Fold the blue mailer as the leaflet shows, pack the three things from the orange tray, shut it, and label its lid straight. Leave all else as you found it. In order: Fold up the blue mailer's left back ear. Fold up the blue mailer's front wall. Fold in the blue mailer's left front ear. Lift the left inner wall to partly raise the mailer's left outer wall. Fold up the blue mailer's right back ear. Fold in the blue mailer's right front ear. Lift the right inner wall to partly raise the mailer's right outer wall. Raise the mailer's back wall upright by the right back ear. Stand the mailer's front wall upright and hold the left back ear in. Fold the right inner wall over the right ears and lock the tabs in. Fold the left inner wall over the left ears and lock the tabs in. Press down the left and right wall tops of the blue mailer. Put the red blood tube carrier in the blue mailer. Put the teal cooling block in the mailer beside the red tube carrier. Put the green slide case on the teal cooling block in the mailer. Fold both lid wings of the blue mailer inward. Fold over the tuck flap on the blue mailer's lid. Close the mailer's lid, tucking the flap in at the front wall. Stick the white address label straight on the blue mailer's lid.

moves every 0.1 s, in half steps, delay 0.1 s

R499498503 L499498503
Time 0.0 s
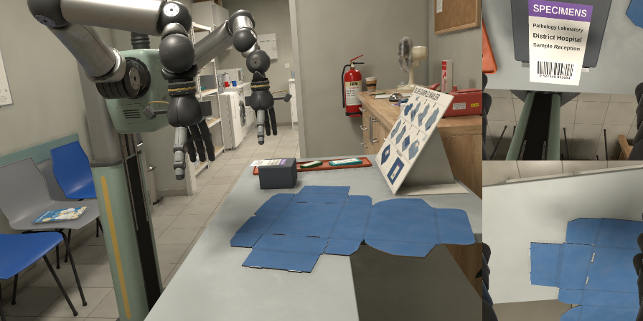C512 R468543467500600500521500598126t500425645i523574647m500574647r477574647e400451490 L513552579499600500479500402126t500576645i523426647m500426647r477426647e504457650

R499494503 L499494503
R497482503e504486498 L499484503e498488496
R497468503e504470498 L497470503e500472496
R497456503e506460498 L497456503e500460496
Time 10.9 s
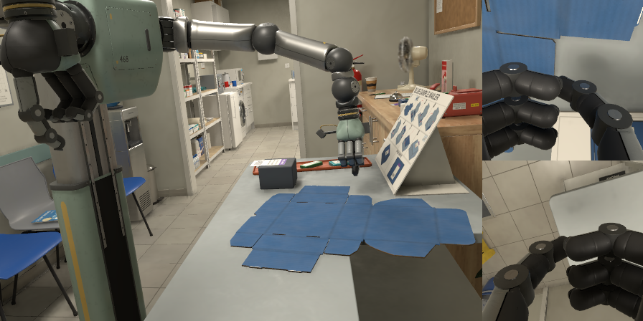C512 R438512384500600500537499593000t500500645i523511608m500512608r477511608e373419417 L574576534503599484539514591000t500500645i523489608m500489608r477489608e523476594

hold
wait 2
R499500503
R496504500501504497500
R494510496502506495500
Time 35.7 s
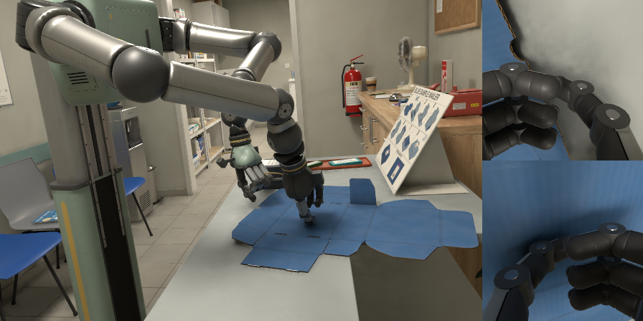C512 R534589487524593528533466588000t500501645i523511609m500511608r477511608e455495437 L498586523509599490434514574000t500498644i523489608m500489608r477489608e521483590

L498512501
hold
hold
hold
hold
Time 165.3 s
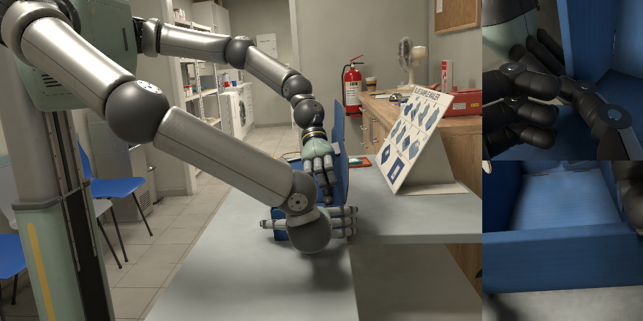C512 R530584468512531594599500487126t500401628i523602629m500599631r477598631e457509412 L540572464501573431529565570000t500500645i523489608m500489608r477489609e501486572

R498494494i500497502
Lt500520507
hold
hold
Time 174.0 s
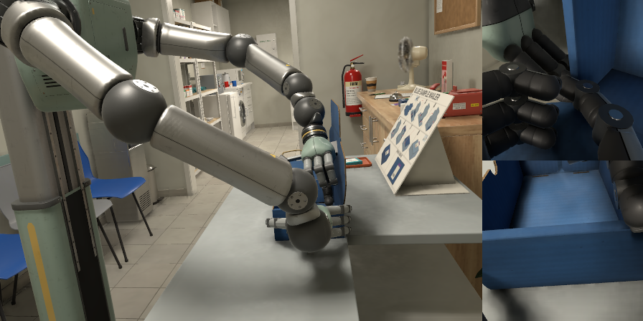C512 R530583467512531594599499487126t500413637i523589636m500586639r477584640e457509410 L540571464501573432529565570000t500503647i523489608m500489608r477489609e502484571

L500496500t500506502
L500490500t500505502
R495498504 L498488501
L498484501t500498499
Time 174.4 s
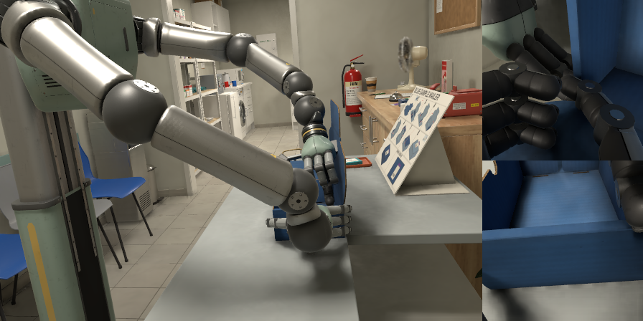C512 R530583467512531594599499487126t500413637i523588636m500585639r477584640e457509410 L540570464501574432529564571000t500507648i523489608m500489608r477489609e502484572

L498482501t500493497
L496480502
L497478503t500494497
L499476507
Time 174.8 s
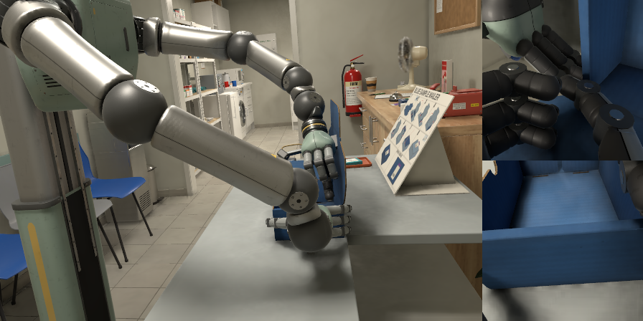C512 R530583467512531594599499487126t500413637i523588636m500585639r477584640e457509410 L540567464501574432529564571000t500503647i523489608m500489608r477489609e502482572

L499474509
Ri500498502r500476509 L500476511
L499484507
hold
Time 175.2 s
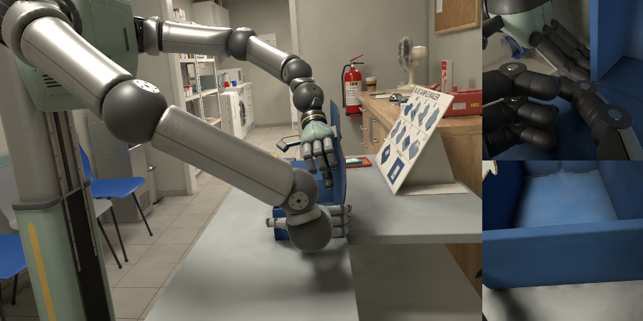C512 R530583467512531594599499487126t500413637i523589636m500585639r477584640e457509410 L540562465501574432529564571000t500500645i523489608m500489608r477489609e503479575

hold
hold
R497500503 L491486545e498486542
L485472589500498500500e495474587
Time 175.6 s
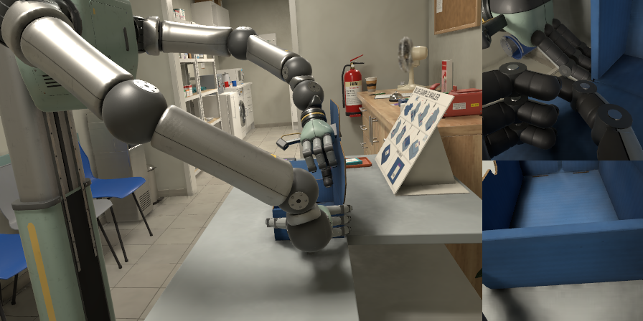C512 R530583467512531594599500487126t500413637i523590636m500585639r477584640e456509410 L540561466501574432529564571000t500500645i523489608m500489608r477489609e503479575

R495502504 L486468617501496502500e491472602
L487476625503496503500e479476604
R495504504499500503500 L492480629504494505500e470474604
L493482633504494505500
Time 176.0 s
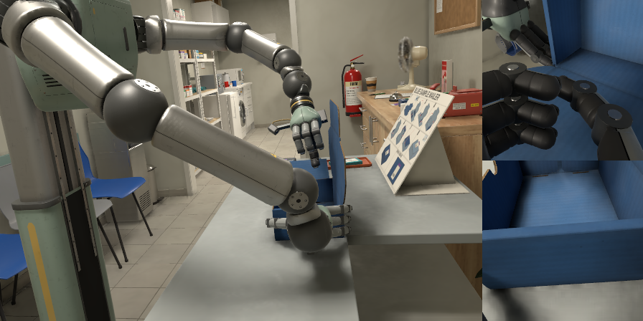C512 R530583467512531594599499488126t500413637i523590636m500585639r477584640e457509410 L537555491503575434526564573000t500500645i523489608m500489608r477489609e500473597

L493482633505494507500
L496484634505494507500
L502494634502494506500e453484579
L508506627e453492563
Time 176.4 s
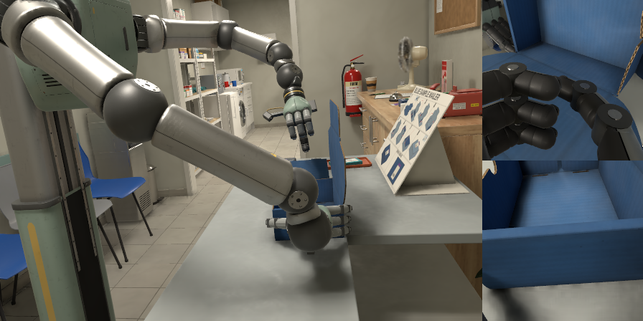C512 R530583467512531594599499487126t500413637i523590636m500585639r477584640e457508411 L537551520504577436520562576000t500500645i523489608m500489608r477489609e491468620

R496504502 L516518621494500502500e461502551
L523526621490502502500
L524532618490502502500
L524530609490500502500
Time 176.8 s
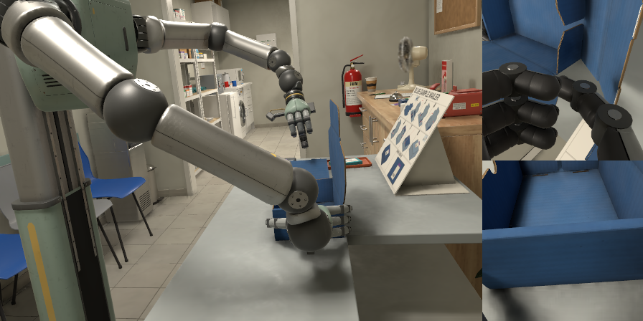C512 R530583467512531594599499487126t500413637i523590636m500585639r477584640e457509411 L541556547503573432519566573000t500500645i523489608m500489608r477489609e481468632

L515518565
hold
hold
hold
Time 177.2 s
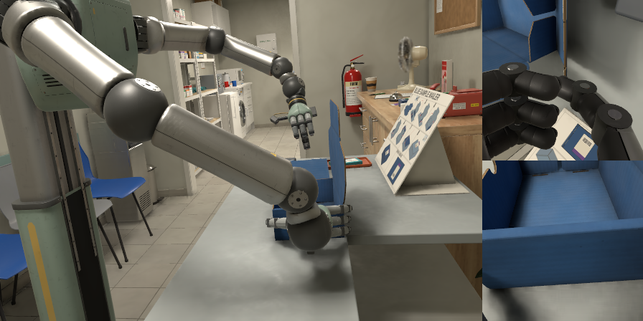C512 R530583467512531594599499487126t500413637i523590636m500585639r477584640e457509411 L544559559502571430518569570000t500500645i523489608m500489608r477489609e477470636

hold
hold
Ri500498501r500475509
L501500497
hold
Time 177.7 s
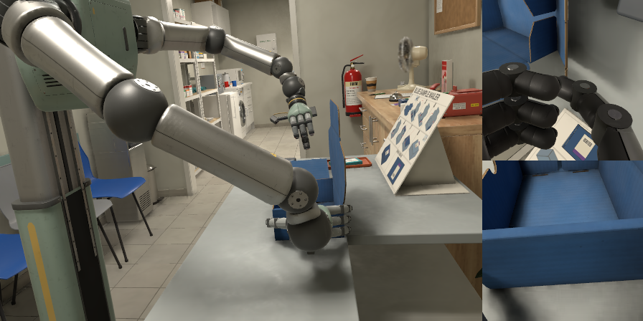C512 R530583467512531594599499487126t500413637i523590636m500585639r477584640e457509411 L544559559502571430518569570000t500500645i523489608m500489608r477489609e477470636

hold
L497498499
hold
Lt500503502i500499504m500499504r500499504
Lt500521507i500491521m500491521r500490521
Lt500547507i500467537m500467536r500467536
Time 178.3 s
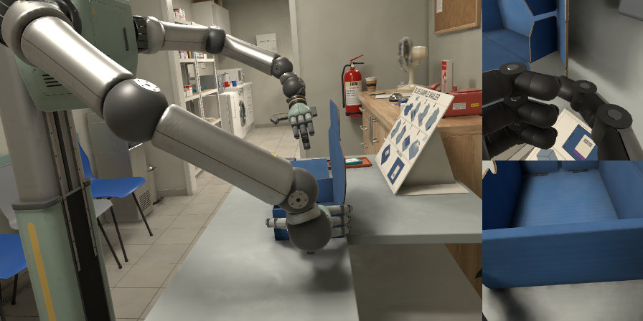C512 R530583467512531594599499487126t500413637i523590636m500585639r477584640e457509411 L544559559502571430518569570000t500501645i523489609m500489609r477489609e478470635

Lt500563501i500450533m500450533r500450533
Lt500558494i500448516m500448516r500448516
hold
Lt500520493r500485498
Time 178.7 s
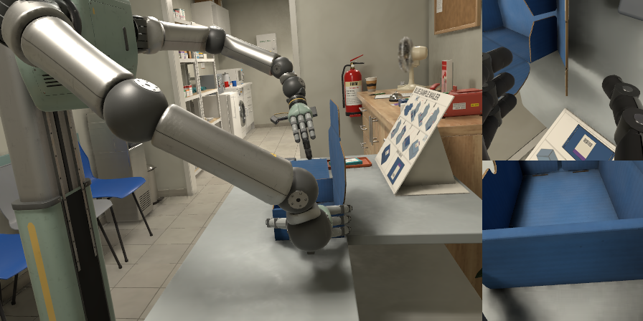C512 R530583467512531594599499487126t500413637i523590636m500585639r477584640e457509411 L544559559502571430518569570097t500555652i523442648m500441648r477441649e478470635

Li500495499m500495499
hold
L498510505500502500500t500498499i500504500m500504500r500503500
L499528513t500494500i500508500m500508500r500507500
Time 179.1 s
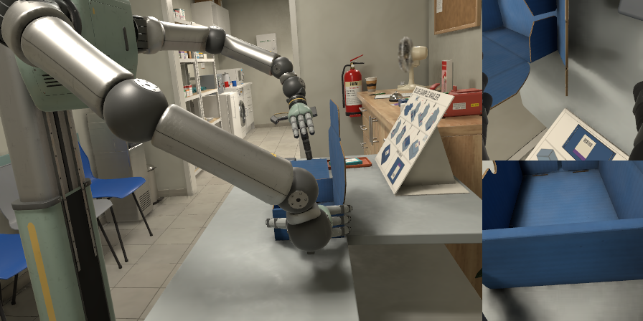C512 R530583467512531594599499487126t500413637i523590636m500585639r477584640e457509411 L544559559502571430518569570126t500574645i523426647m500426647r477427647e478470635

L500542522t500491500i500510500m500510500r500510500
L502548525t500490500i500510500m500510500r500510500
L505546526t500491500i500510500m500510500r500510500
L505542522t500493500i500511500m500511500r500510500
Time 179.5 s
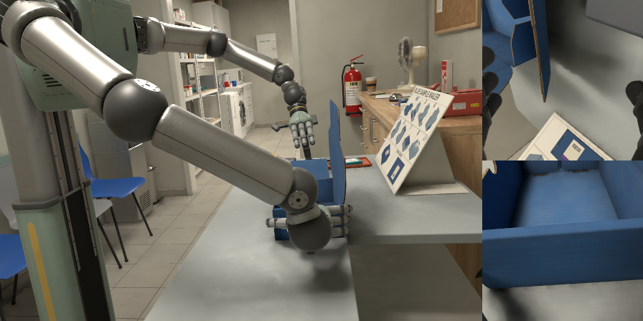C512 R530583467512531594599499487126t500413637i523590636m500585639r477584640e457509411 L544568563501571430519569570111t500566646i523437647m500437647r477437647e479474634

L506540519504500500500t500494500i500511500m500511500r500511500
L505540517513498499500t500494500i500511500m500511500r500511500e516504480
Rr500474509 L503532512521496498500t500493499i500511499m500511499r500511499
L500520504524496496500t500492499i500511500m500511500r500511500
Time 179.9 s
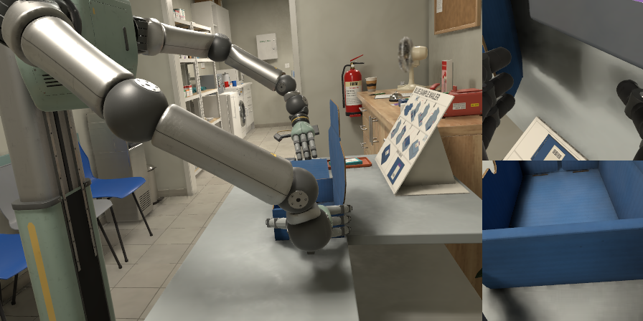C512 R530583467512531594599499487126t500413637i523590636m500585639r477584640e457509411 L546577568502574433518566573090t500558646i523450647m500450647r477450647e481477631

L496510491520498496500t500491499i500511500m500511500r500511500
L494504474508498499500t500491500i500511500m500511500r500511500
L494500466498500501500t500490500i500512500m500512500r500511500
L495500463494502500500t500490500i500505500m500505500r500505500
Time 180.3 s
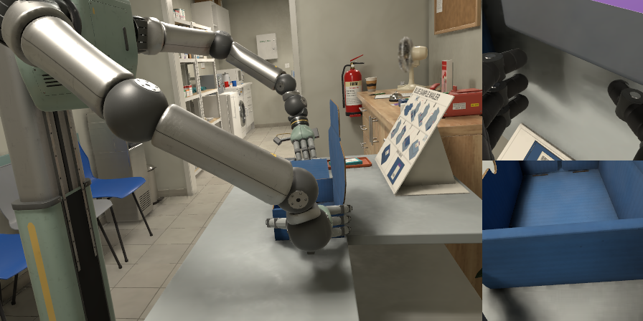C512 R530583467512531594599499487126t500413637i523590636m500585639r477584640e457509411 L546581566504582443518556581068t500549645i523464647m500463647r477463647e483475629

L493494457489502500500t500490500i500505500m500505500r500505500
L487482449481502501500t500490500r500504500
L482466432482502503500t500489500
L479456415490500502500t500493499i500505499m500505499r500505499
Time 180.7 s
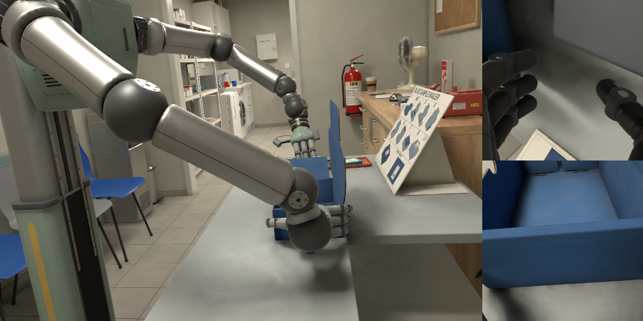C512 R530583467512531594599499487126t500413637i523590636m500585639r477584640e457509411 L544579556503576435519563575050t500538645i523471647m500470647r477470647e483477628

L481456408t500483496i500510498m500510498r500510498e515488485
L480470422t500475491i500514496m500514496r500514496
L480486432t500500501i500497501m500497501r500496501
L481498441m500491502
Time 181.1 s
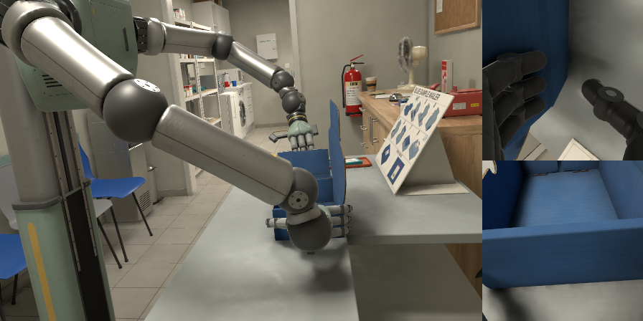C512 R530583467512531594599499487126t500413637i523590636m500585639r477584640e457509411 L540571538502574432518566573024t500522642i523480645m500480645r477480645e485476626

L483504444t500512504i500488502m500490502r500491502
Ri500499500m500481508r500473509 L484508452i500492501
L481512456i500493501
L474512459i500490502
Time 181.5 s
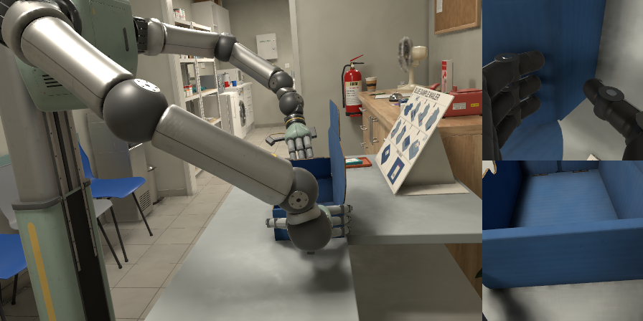C512 R530583467512531594599499488126t500413637i523590636m500585639r477584640e457509410 L537571527502574432518566573038t500528645i523477645m500473646r477473647e488478622

L477514466513500499500i500489503
L485512474535496496500i500493502m500500501
L494510481552492493500e547462426
L497514482557492491500t500499500i500498500e555458399
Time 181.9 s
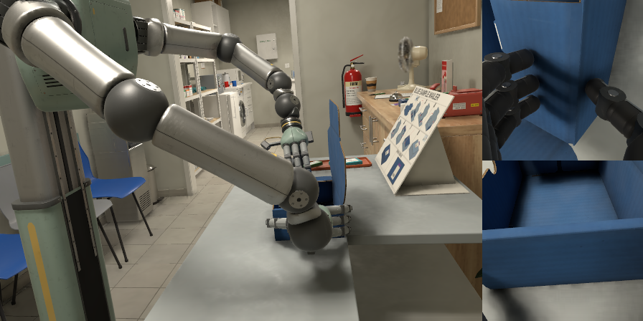C512 R530583467512531594599499488126t500413637i523590636m500585639r477584640e457509411 L533574520503581441518558580041t500530645i523466647m500471647r477472647e491478616

L497516484561492491500t500495499i500504499m500502499r500502500
L498518486560492492500t500493499i500505499m500503499r500503500
L499520487560492492500
L500522489558492493500
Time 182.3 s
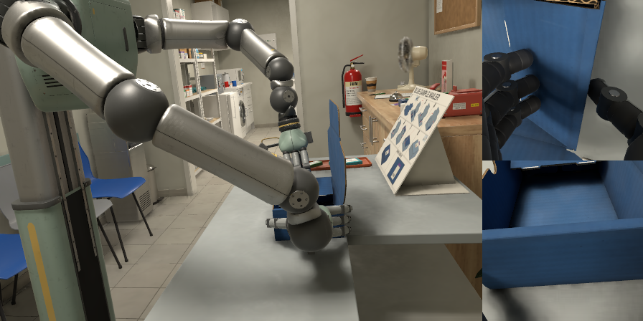C512 R530583467512531594599499488126t500413637i523590636m500585639r477584640e457509411 L533578518511598481514517597040t500530645i523467647m500472646r477474647e502470592

L500520489552492493500t500493499
L501520491545494494500r500501500
L500514494531496496500t500492498r500501499
L498508496514498496500t500493498
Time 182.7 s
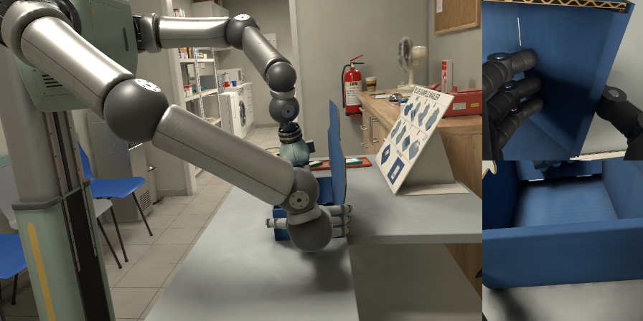C512 R530583467512531594599499488126t500413637i523590636m500585639r477584640e457509411 L533582518515597520509479597039t500530645i523470647m500473646r477475646e503472562

Lt500493499m500499501r500499500
hold
Lt500492499i500501500m500500501r500499500
L496504500498500501500t500486497i500504499m500505499r500504499
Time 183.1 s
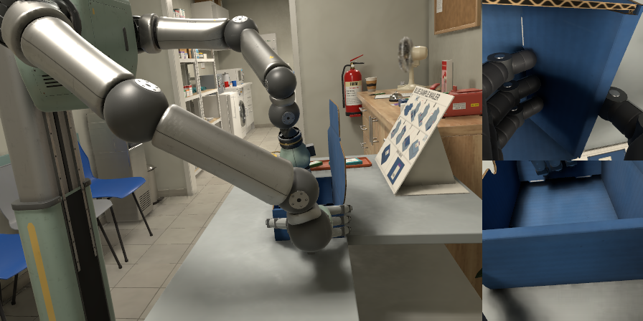C512 R530583467512531594599499488126t500413637i523590636m500585639r477584640e457509411 L533582518517595526508473596040t500531645i523470646m500472647r477475646e502473556

L495504504496500502500t500485496m500506498
L494506507t500484496i500506499m500507498r500505499
Lt500484495i500506499m500507498r500505499
L494504502498500501500t500485496i500506499m500507499r500506499
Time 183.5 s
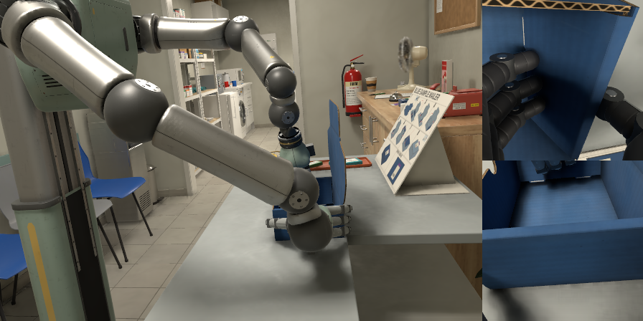C512 R530583467512531594599499488126t500413637i523589636m500585639r477584640e457509411 L533583519517596525508474596034t500526644i523472646m500475646r477478645e502473558

L494504502496500502500t500484496i500505499m500507499r500506499
L497502503496500500500t500484496i500504500m500506499r500506499
L497504503t500484495i500504500m500506499r500507499
L496504502496500502500t500484495i500505499m500507499r500508498
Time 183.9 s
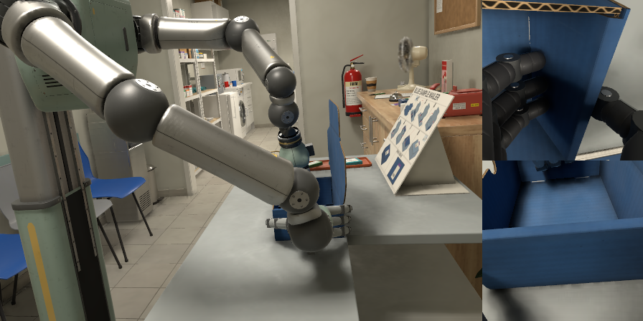C512 R530583467512531594599499488126t500413637i523589636m500585639r477584640e457509411 L533583520517596523508475597024t500521643i523477645m500480645r477482645e503473561

L496502500t500484494i500506498m500508498r500509497
L496502502493500503500t500483494i500506498m500508498r500509497
L497502503488502503500t500482494m500509498r500510497
L497502508484502503500t500482493i500505499e503492544
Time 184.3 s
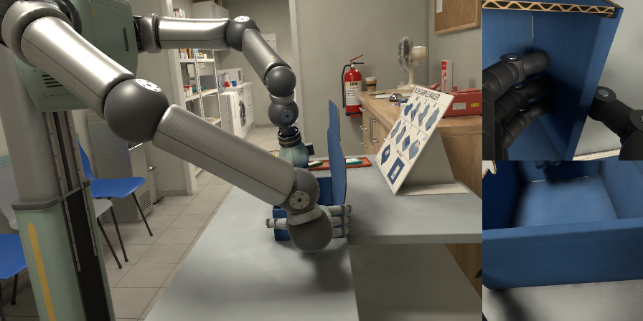C512 R530583467512531594599499488126t500413637i523589636m500585639r477584640e457509411 L533583520516597520508478597020t500519643i523480645m500482645r477483645e503473564

L498500510477502503500t500481493i500506499m500510497r500511496
Ri500499501r500472510 L498500512473504503500i500507499m500512496r500513496
L498502510469504504500t500481492i500509498m500513495r500514495
L497502508467504505500i500510497m500514495r500515494
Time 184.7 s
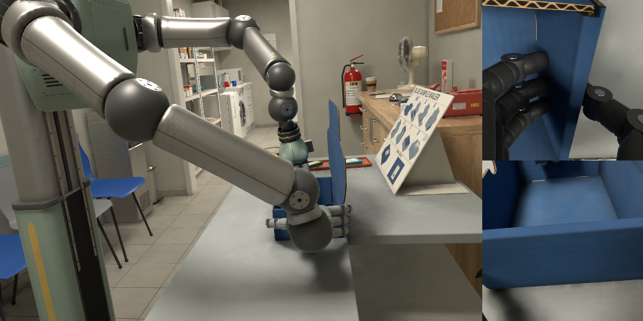C512 R530583467512531594599499488126t500413637i523589636m500585639r477584640e457508411 L533582521515599505511493599016t500516642i523480645m500482646r477484645e504471577

L497504508467504505500t500481492i500510497m500514495r500516494
L497504508466504506500t500481492i500510497m500514495
L497504508466504506500i500511497m500514495r500517493
L496504506468506502500
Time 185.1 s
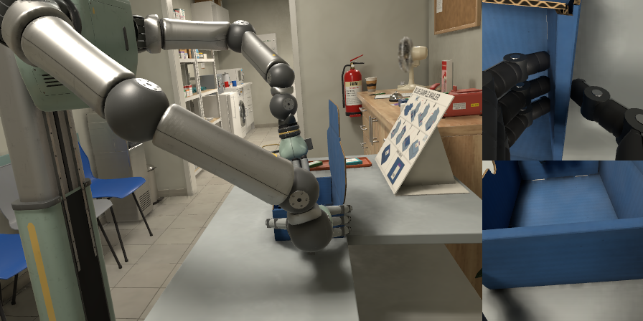C512 R530583467512531594599499488126t500413637i523590636m500585639r477584640e457508411 L533582522511598481513517598012t500513641i523482645m500484646r477485646e501473595

L497504503473504503500t500483492i500509496m500514494r500517492
L496502502476504504500t500482492i500510496m500515494r500518492
L498502501479502502500i500509496r500518492
L497502499486502502500
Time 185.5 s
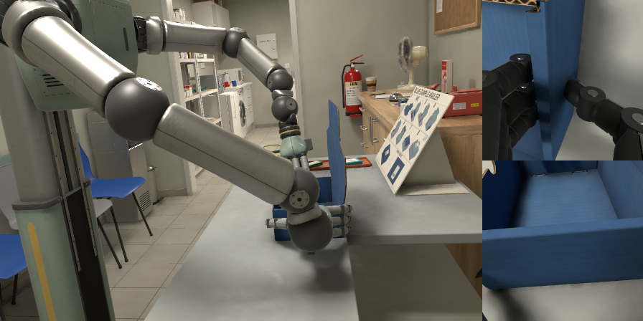C512 R530583467511531594599499488126t500413637i523590636m500585639r477584640e457508411 L533583523508592462516536592003t500509640i523487644m500488645r477488645e496476607

Li500510496
hold
hold
L497500499494500500500e499502503
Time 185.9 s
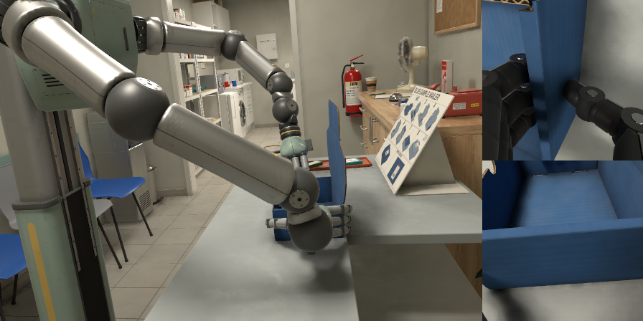C512 R530583467511531594599499488126t500413637i523590636m500585639r477584640e458508411 L533583523508590457517541590003t500508640i523487644m500488645r477488645e495478609

L497500499487502501500e494504511
L497502499486502502500t500484494m500514494r500519491
L497500499488500503500
L497500499
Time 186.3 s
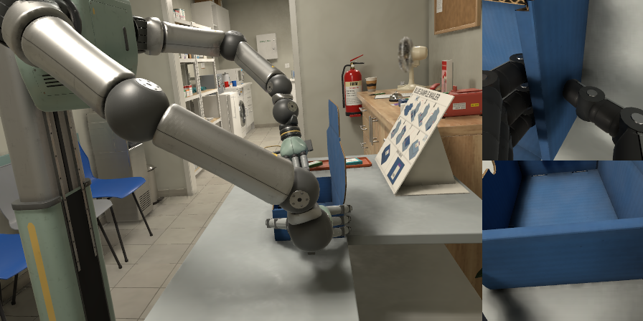C512 R530583467511531594599499488126t500413637i523590636m500585639r477584640e457508411 L533583523507587452517547587003t500508640i523487645m500487646r477488646e494478612

Lt500485494i500512494m500515493r500520489
hold
hold
L496500495508498499500t500490497i500510495m500513494r500517491
